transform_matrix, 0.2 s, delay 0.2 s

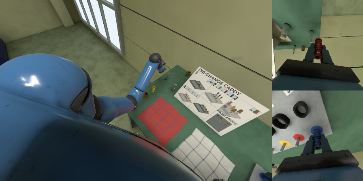R 400 -649 49, 29 -18 -94, 53 85 0, 25. L 690 186 166, 56 -12 -82, 43 89 16, 24. Base. Camera 88 38 760, 45 30 -84, 55 -83 0
right matrix: -0.799 0.527 0.290 0.400 0.496 0.850 -0.178 -0.649 -0.340 0.001 -0.940 0.049; gripper: 0.025
left matrix: -0.712 0.425 0.558 0.690 0.440 0.890 -0.117 0.186 -0.547 0.163 -0.821 0.166; gripper: 0.024
base: 0.000 0.000 0.000

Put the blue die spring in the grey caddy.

right matrix: -0.799 0.527 0.290 0.400 0.496 0.850 -0.180 -0.649 -0.341 0.000 -0.940 0.047; gripper: 0.047
left matrix: -0.712 0.425 0.559 0.690 0.440 0.890 -0.117 0.186 -0.547 0.163 -0.821 0.166; gripper: 0.000
